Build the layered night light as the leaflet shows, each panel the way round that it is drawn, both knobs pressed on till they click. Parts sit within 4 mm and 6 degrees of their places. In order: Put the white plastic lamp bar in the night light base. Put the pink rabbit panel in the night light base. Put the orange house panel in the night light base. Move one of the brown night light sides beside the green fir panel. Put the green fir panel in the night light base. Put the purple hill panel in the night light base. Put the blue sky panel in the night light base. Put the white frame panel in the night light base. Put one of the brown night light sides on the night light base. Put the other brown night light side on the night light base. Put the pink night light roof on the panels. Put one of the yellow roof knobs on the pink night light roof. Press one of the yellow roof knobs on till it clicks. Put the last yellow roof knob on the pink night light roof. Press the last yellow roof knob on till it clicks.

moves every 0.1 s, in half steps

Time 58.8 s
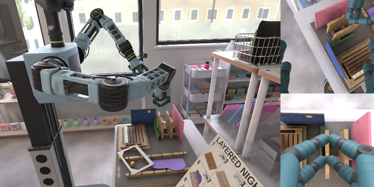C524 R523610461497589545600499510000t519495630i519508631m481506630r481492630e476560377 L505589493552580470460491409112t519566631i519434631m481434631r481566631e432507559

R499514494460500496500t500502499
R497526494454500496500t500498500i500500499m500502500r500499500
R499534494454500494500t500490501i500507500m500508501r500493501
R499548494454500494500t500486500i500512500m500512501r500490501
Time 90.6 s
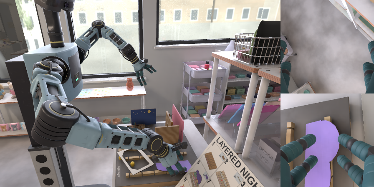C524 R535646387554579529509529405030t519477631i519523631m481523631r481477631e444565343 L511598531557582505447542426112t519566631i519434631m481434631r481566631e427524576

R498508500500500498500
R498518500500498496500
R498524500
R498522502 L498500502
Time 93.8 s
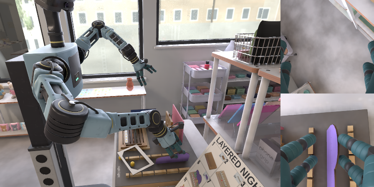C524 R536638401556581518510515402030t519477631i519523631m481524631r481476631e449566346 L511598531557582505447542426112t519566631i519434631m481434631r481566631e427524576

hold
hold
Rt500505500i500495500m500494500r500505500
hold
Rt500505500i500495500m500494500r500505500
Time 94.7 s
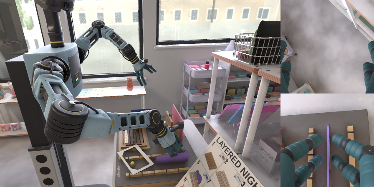C524 R536638401556581518510515402011t519487631i519514631m481513631r481486631e449566346 L511598531557582505447542426112t519566631i519434631m481434631r481566631e427524576

Rt500505500i500495500m500494500r500505500
Rt500505500i500495500m500494500r500505500
Rt500505500i500495500m500494500r500505500
Rt500505500i500495500r500505500
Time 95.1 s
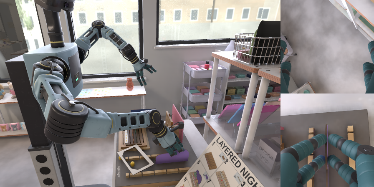C524 R536638401556581518510515402000t519493631i519508631m481507632r481490631e449566346 L511598531557582505447542426112t519566631i519434631m481434631r481566631e427524576

Rt500501500i500499500m500498499r500501500
R498498500t500505497i500492496m500490495r500509496
R498492500t500511493i500482489m500480488r500519489
R498484500t500517489i500473482m500471481r500529482
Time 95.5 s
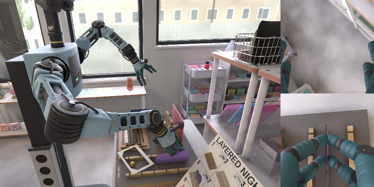C524 R536637401556581518510515402000t519495630i519506630m481505631r481492631e449566346 L511598531557582505447542426112t519566631i519434631m481434631r481566631e427524576

R498478500t500512494i500481489m500478487r500521488
R498476500t500504498i500491496m500488494r500511495
R498482500t500499500i500499499m500496498r500503498
R498488500t500499500i500500499r500504498
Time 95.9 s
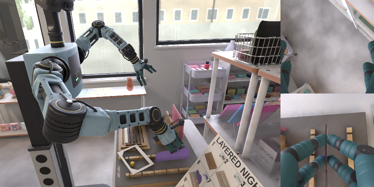C524 R536634401556581518510515402000t519494630i519507630m481506631r481491631e449565345 L511598531557582505447542426112t519566631i519434631m481434631r481566631e427524576

Rt500499500
R498498500502500500500
Rt500504498i500494497m500490495r500510496
Rt500512494i500483490m500479488r500521489
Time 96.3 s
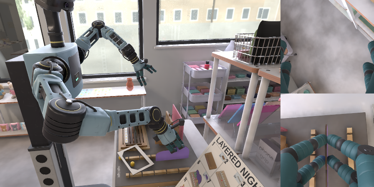C524 R536634401556581518510516402000t519494629i519506629m481506631r481491631e448565345 L511598531557582505447542426112t519566631i519434631m481434631r481566631e427524576

Rt500518490i500474483m500470480r500530481
R498492502t500511494i500483490m500479487r500521488 L496492500498500500500
R498478502t500503498i500493496m500488494r500512494 L494480497496502502500
R496462504498502500500t500497501i500501501m500496499r500504499e498484496 L491470491490504503500
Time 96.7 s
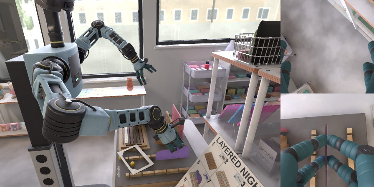C524 R536632401556581518510516402000t519494629i519506629m481505631r481491631e448564345 L510597531557582504446541426112t519566631i519434631m481434631r481566631e426524577

R491446507498506500500i500501501e498480496 L488462483483508506500
R484430517498516500500e502478498 L484460474475512510500
R473412530498528500500t500503499i500495498m500490496r500510496 L481462468469516513500
R460404544496542502500t500511495i500484491m500479488r500521489 L477470464462520514500
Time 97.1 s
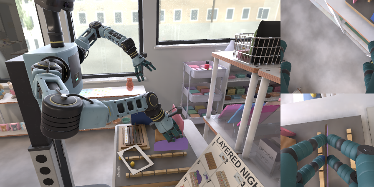C524 R534620404558581512500514401000t519493630i519506629m481505631r481491631e448561344 L508591526552585488439527425112t519566631i519434631m481434631r481566631e422525579

R446406561496558502500t500517489i500475482m500470479r500530480 L478476462460522516500
R437418572494570501500t500511494i500484490m500478486r500523487 L479484464462520514500
R430434580494578501500t500503498i500494496m500487493r500513493 L483494468469518513500
R428452581492582501500t500497501i500503501m500497498r500504498 L488502477477512510500
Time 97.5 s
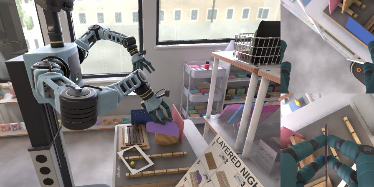C524 R525609413557582491468512406000t519494628i519505628m481505631r481492631e457559351 L505588520543585468430509429112t519566631i519434631m481434631r481566631e419530582

R426468583494582503500t500497501i500503501m500496498e603498620 L491504485
R423484585493582505500e597482636
R421498585493582505500t500503499i500496498m500490495r500510496e585468643
R421512585493582505500t500511495i500484491m500479488r500521489e570464647
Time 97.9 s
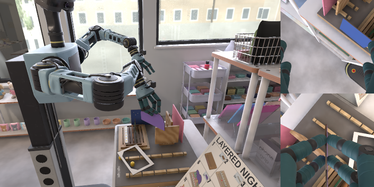C524 R511606428542583462425508434000t519493629i519506628m481506631r481491631e473557370 L504589518540584462428503430112t519566631i519434631m481434631r481566631e420531582

R421526585493580505500t500518490i500474484m500470480r500530481e552468648 Le502496498
R426544581495578506500t500514493i500480488m500474483r500526484e537476640 Le502496498
R430564576497574506500t500507497i500489495m500483491r500517491e522484631
R440582564499562506500t500500501i500499500m500492497r500508497e511490614 Le504506500
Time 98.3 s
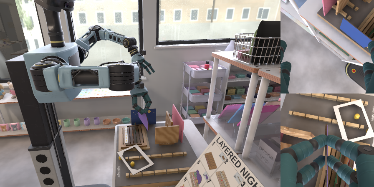C524 R499614441519582446404504472000t519494629i519505628m481505631r481492631e480553394 L504589518540584462428503430112t519566631i519434631m481434631r481566631e420531582

R453594548500548504500t500497501i500503501m500496498r500504498e503494593
R469592529502532502500i500503501m500496498e499496572
R483578514502518500500r500505498e497500548
R492554503t500507497i500490495m500485492r500516493
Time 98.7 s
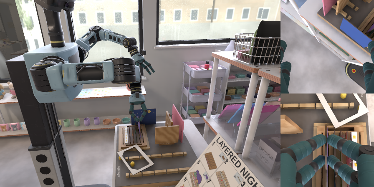C524 R494627447508582443401503490000t519491629i519508629m481506631r481491631e481552407 L504589518540584462428503430112t519566631i519434631m481434631r481566631e420531582

R496530500t500515492i500479487m500474484r500526485
Rt500517491i500475484m500470480r500530481
Rt500510495i500485491m500478487r500522488
Rt500503499i500494498m500487494r500513494
Rt500497502i500504502m500496499r500504499
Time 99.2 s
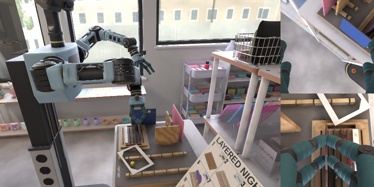C524 R494631447508582444400503491000t519494628i519505628m481505631r481492631e481553409 L504589518540584462428503430112t519566631i519434631m481434631r481566631e420532582

Rm500496498r500504498
Rt500498501
Rt500503498i500496498m500490495r500510495 L496498496
R498498496t500511494i500483491m500479488r500521489 L497498494
Rt500518490i500474483m500470480r500530481
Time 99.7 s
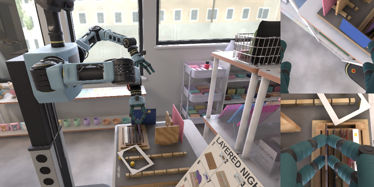C524 R494631447508582444400503491000t519493629i519506628m481506631r481491631e481553409 L504589518540584462428503430112t519566631i519434631m481434631r481566631e420531582

Rt500514493i500480487m500474483r500527484
Rt500507497i500489494m500483490r500518491
Rt500500501i500499499m500492496r500508496
Rt500497501i500504501m500496498r500504498
Ri500503501
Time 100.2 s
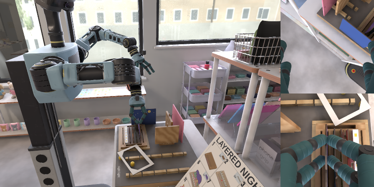C524 R494631447508582444400503491000t519492629i519507628m481506631r481491631e481553409 L504589518540584462428503431112t519566631i519434631m481434631r481566631e420531582

R497502494506500501500r500505498
R497504492510500503500t500507497i500490495m500485492r500516493
R497506490512500503500t500515492i500479488m500475484r500526485
R497506490512500503500t500517491i500475485m500471480r500530481
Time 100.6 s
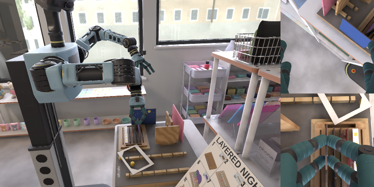C524 R494632446507585447400502491000t519494628i519505627m481505630r481492631e481553406 L504589518540584462428503430112t519566631i519434631m481434631r481566631e420531582

R499508492508500503500t500510495i500485492m500478487r500522488
R499510494t500503499i500494498m500487494r500513494
R499510494t500497502i500504502m500496499r500504499
R499506494
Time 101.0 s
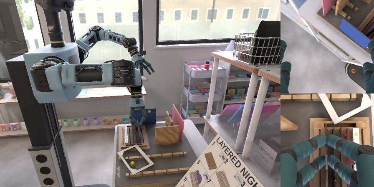C524 R494633445506586450400501491000t519492630i519507629m481506631r481491631e481553404 L504589518540584462428503430112t519566631i519434631m481434631r481566631e420531582

R498506498496500500500
R498506502494500499500t500503498i500496498m500490495r500510495
R498510504492500499500t500511494i500483491m500479488r500521489
R497512506492500499500t500518490i500474484m500470480r500530481
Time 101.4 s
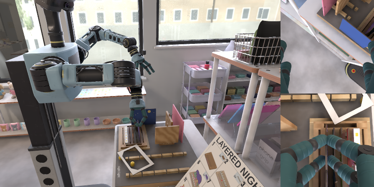C524 R494635445506585447400501491000t519494628i519505628m481505631r481492631e481554406 L504589518540584462428503430112t519566631i519434631m481434631r481566631e420531582

Rt500514493i500480488m500474483r500526484
Rt500507497i500489494m500482490r500517491
Rt499500500i500499499m500492496r500508496
Rt500497501i500504501m500496498r500504498
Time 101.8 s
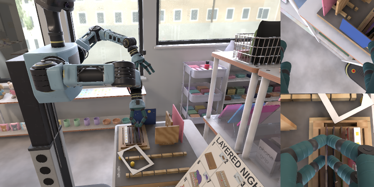C524 R494636446506584446400501491000t519493629i519506628m481505631r481491631e481555408 L504589518540584462428503430112t519566631i519434631m481434631r481566631e420531582

hold
R498500498i500502501r500505498
Rm500496499r500504499
Rt500498501i500503501m500500499r500501499
Rt500495502i500505502m500505500r500498500
Rt500495502i500506502m500506500r500497500
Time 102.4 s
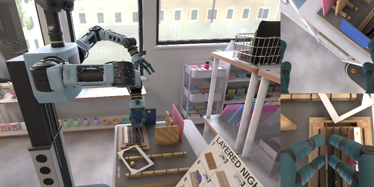C524 R494636446506584446400501491007t519488631i519511630m481509631r481490631e481555408 L504589518540584462428503430112t519566631i519434631m481434631r481566631e420531582

Rm500506500r500497500
Ri500502501
Rm500501500
hold
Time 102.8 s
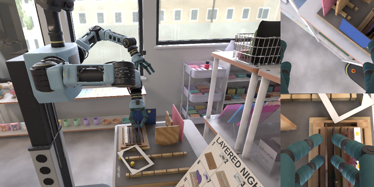C524 R494636446506584446400501491012t519486631i519514631m481513631r481487631e481555408 L504589518540584462428503430112t519566631i519434631m481434631r481566631e420531582

R498496498i500499500
R498486500502496500500t500501500
R498474504502492500500
R499464510506484505500
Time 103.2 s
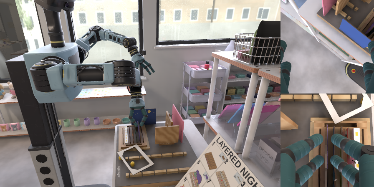C524 R494633447507584446401501488010t519487631i519513631m481513631r481487631e481554407 L504589518540584462428503430112t519566631i519434631m481434631r481566631e420531582

R500456520509472509500t500498500i500502500m500503500r500498500
R503454532513456511500
R504454545515442513500m500502500
R507460553517430514500
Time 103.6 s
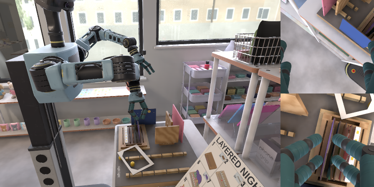C524 R495626453514588455407496463014t519485631i519515631m481515631r481485631e481550406 L504589518540584462428503430112t519566631i519434631m481434631r481566631e420531582

R507466555517426514500
R507472555515424511500
R507476555513422507500
R507482555512422505500
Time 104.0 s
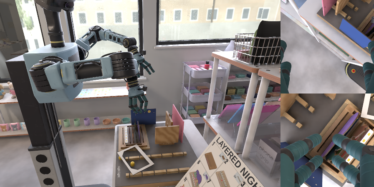C524 R497622463525593471432495427014t519485631i519515631m481515631r481485631e481546406 L504589518540584462428503430112t519566631i519434631m481434631r481566631e420531582

R507486557510422501500
R505490557508422499500
R505496557507422495500
R505502555505422492500
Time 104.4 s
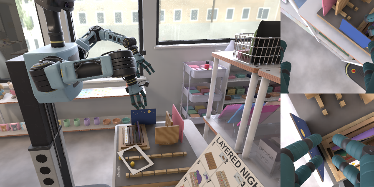C524 R498621473534593488471499404014t519485631i519515631m481515631r481485631e480545406 L504589518540584462428503430112t519566631i519434631m481434631r481566631e420531582

R505510551503426490500
R504518541503440490500
R503524528503456492500
R500520516503474494500
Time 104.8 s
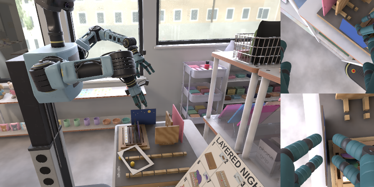C524 R500623480540592500502500400014t519485631i519515631m481515631r481485631e480546407 L504589518540584462428503430112t519566631i519434631m481434631r481566631e420531582

hold
hold
hold
hold
R498510496
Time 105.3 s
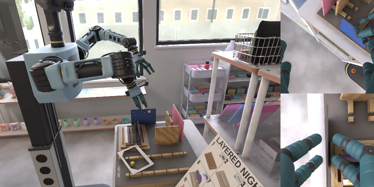C524 R500624481541591503507501400014t519485631i519515631m481515631r481485631e480546408 L504589518540584462428503430112t519566631i519434631m481434631r481566631e420531582

R498522496
R498530498500502502500
R498534498
R498534498
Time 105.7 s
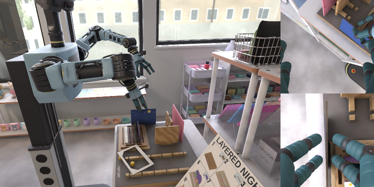C524 R500628481541591503507500400014t519485631i519515631m481515631r481485631e481549408 L504589518540584462428503430112t519566631i519434631m481434631r481566631e420531582

R498534498500500500500e499512512
R498532498e499510510
R498530498498500500500
R498520498
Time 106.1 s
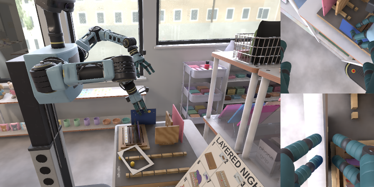C524 R500634481540591503506500400014t519485631i519515631m481515631r481485631e481551410 L504589518540584462428503430112t519566631i519434631m481434631r481566631e420532582

hold
hold
Rt500506500i500495500m500495500r500505500
hold
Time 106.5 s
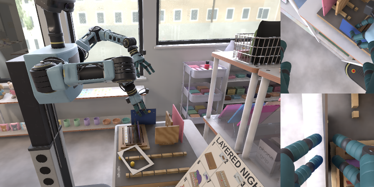C524 R500636481540591502506499400013t519486632i519515631m481514631r481486631e481552411 L504589518540584462428503430112t519566631i519434631m481434631r481566631e420532582

Rt500506500i500494500m500495500r500505500
Rt500506500i500494500m500495500r500505500
R498498498t500506500i500494500m500495500r500505500
R498492498t500501500i500497500m500495500r500505500
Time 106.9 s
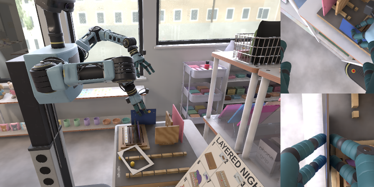C524 R500636481540591502506499400000t519493632i519509632m481509631r481492631e481552411 L504589518540584462428503430112t519566631i519434631m481434631r481566631e420532582

R498488498t500506497i500492496m500493497r500506497
R498482498t500514492i500479488m500481489r500518489
R498482498t499522487i500469479m500471480r500529480
R498486498t499523486i500467477m500469478r500531478
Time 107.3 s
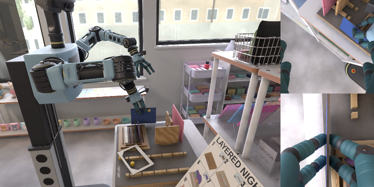C524 R500634481540591502506499400000t519494631i519507631m481506631r481493630e480551410 L504589518540584462428503430112t519566631i519434631m481434631r481566631e420532582

hold
Rm500470479r500530479
hold
hold
R498486496500502500500
